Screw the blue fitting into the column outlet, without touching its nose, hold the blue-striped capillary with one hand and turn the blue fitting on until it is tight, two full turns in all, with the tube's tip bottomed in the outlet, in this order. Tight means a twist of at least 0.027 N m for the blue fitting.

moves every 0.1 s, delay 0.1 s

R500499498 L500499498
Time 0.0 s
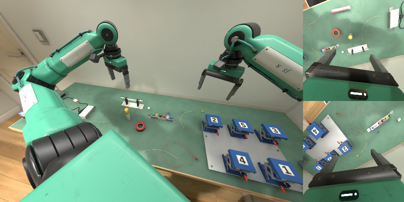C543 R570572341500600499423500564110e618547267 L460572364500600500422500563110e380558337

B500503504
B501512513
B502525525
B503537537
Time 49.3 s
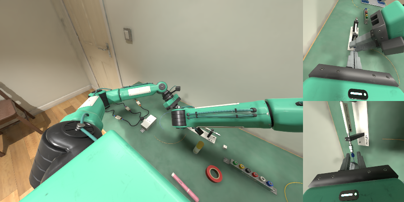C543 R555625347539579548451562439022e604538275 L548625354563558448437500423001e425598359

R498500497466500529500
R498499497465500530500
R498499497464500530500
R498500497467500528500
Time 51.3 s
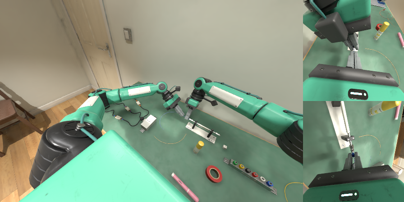C543 R554626346476593471441463428008e605560277 L548625353563558448437500423001e425598358

R501499500522500482500
R501499500523500481500e509468491
R501499500524500480500
R501499500524500480500
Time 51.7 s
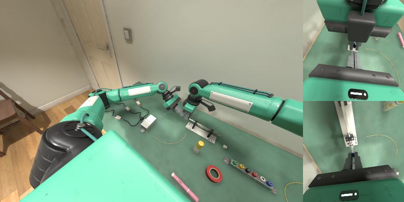C543 R555626347504600504437505423008e609547274 L548625353563558448437500423001e425598359

R501499500524500480500
R501498499524500481500
R501498499524500481500
R501498499524501481500
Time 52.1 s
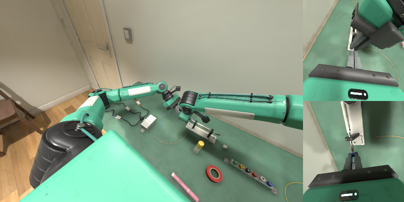C543 R555625347531587538445549432008e605536274 L548625353563558448437500423001e425598359

R501498499522501481500e473491514
R501498499519501483500
R500498499515500488500e486508510
R500498498510500492500e497518506
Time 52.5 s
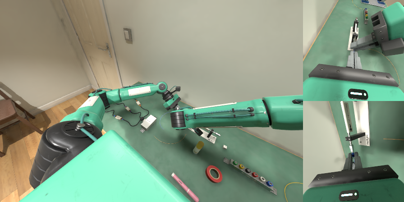C543 R556625348549563560460577451008e596535279 L548625353563558448437500423001e425598358

R500498498505501496500
R500499498502501498514
hold
hold
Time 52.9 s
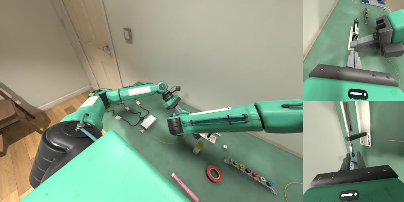C543 R556625347551558563463581455022e596538280 L548625353563558448437500423001e425598359

hold
R501499499499500501500
R501499499494500505500
R500500498487501510500
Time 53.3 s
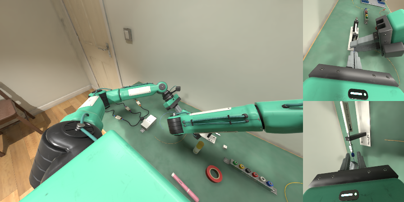C543 R556625347549562561461579452022e597538279 L548625353563558448437500423001e425598358

R500500498479501517500
R499501497473500522500
R499500497469499527500
R498500497466500529500
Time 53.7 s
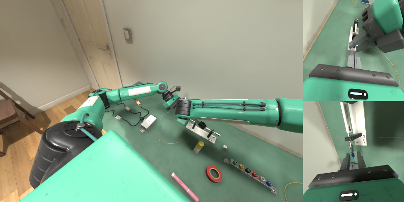C543 R555626347527591532443542430022e607541274 L548625353563558448437500423001e425598359

R499499498465500530500
R498500497465500530500
R498500496467499528500
R497499496471499525500e479535515
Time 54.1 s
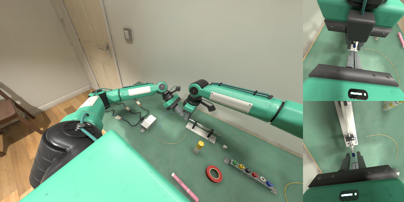C543 R555626346487598484438479425022e608557275 L548625353563558448437500423001e425598358

R498499497478500519500
R499499498485500513500
R500499497492500506500
R500498498497500502485
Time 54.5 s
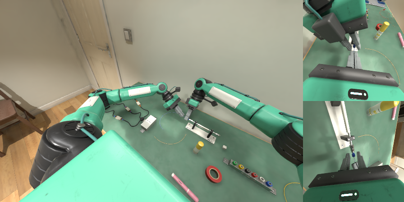C543 R554627346467586461446449433022e601566279 L548626353563558448437500423001e425598358

R500499498500500500500
hold
hold
R500500498501500499500
